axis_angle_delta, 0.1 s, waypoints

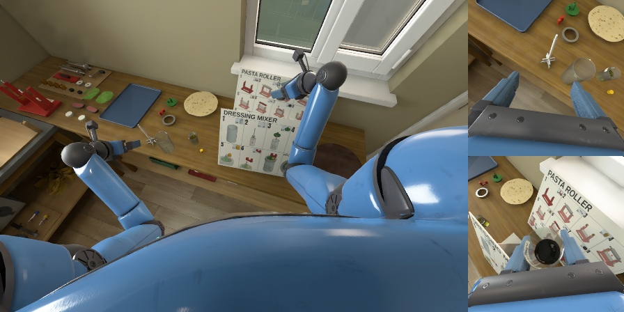R 573 -307 334, 67 24 -71, 46 -88 14, 53. L 548 362 195, 64 -8 -77, -12 -99 0, 94. Base. Camera 93 -14 782, 45 -10 -89, -22 -98 0

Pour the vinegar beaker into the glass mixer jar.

right position: 1.7 10.2 0.1; rotation: -0.15 0.00 0.99 11.0; gripper: 4.1
left position: 0.0 0.0 0.0
base: 0.0 -0.1 0.0
